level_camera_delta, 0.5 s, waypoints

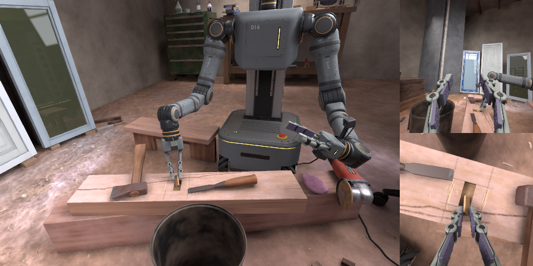R -118 492 678, 5 96 -29, -98 -1 -21, 13. L 267 283 570, -89 -44 -8, -4 -9 100, 58. Camera 741, -2 43 90, 100 5 0

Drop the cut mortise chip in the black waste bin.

R504457499500500499487 L500500500
